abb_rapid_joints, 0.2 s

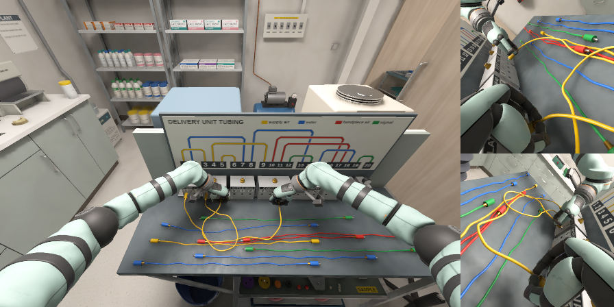R joints 43 49 -49 82 113 -70 -38, 478 -189 62, 0 0 -100, 15 99 0, 0, tips 15 31 90, 16 45 92, 6 38 53. L joints 53 26 -55 65 104 -68 -35, 502 36 39, 0 0 -100, -8 100 0, 0, tips 14 -31 90, 16 -45 92, 6 -38 53. Torso joints 360. Base. Head 0 38. Camera 94 -1 642, 77 0 -64, 0 -100 0
T_ROB_R: MoveAbsJ [43.4,48.5,-49.1,82.0,113.2,-70.3,-37.7], vmax, fine, tool0;
T_ROB_R: g_MoveTo 0.0;
T_ROB_R: Set_thumb [14.8,31.5,90.3];
T_ROB_R: Set_index [15.7,44.9,91.6];
T_ROB_R: Set_middle [5.6,37.7,52.5];
T_ROB_L: MoveAbsJ [53.1,25.6,-54.7,65.0,104.4,-67.8,-34.6], vmax, fine, tool0;
T_ROB_L: g_MoveTo 0.0;
T_ROB_L: Set_thumb [14.4,-30.6,90.3];
T_ROB_L: Set_index [15.7,-44.5,91.7];
T_ROB_L: Set_middle [5.7,-37.5,53.1];
Set_torso [360.3];
Set_base [0.0,0.0,0.0];
Set_head [0.0,38.0];

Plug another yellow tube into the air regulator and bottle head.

T_ROB_R: MoveAbsJ [43.6,48.3,-49.1,81.4,113.4,-70.4,-37.9], vmax, fine, tool0;
T_ROB_R: Set_thumb [15.4,36.9,87.3];
T_ROB_R: Set_index [16.5,39.5,88.6];
T_ROB_R: Set_middle [5.6,37.2,53.2];
T_ROB_L: MoveAbsJ [54.1,24.3,-54.2,62.0,105.3,-68.4,-36.0], vmax, fine, tool0;
T_ROB_L: g_MoveTo 0.3;
T_ROB_L: Set_thumb [14.8,-36.0,88.0];
T_ROB_L: Set_index [16.6,-39.8,89.0];
T_ROB_L: Set_middle [5.7,-37.1,53.4];
Set_base [0.0,0.1,0.0];
Set_head [0.0,37.8];
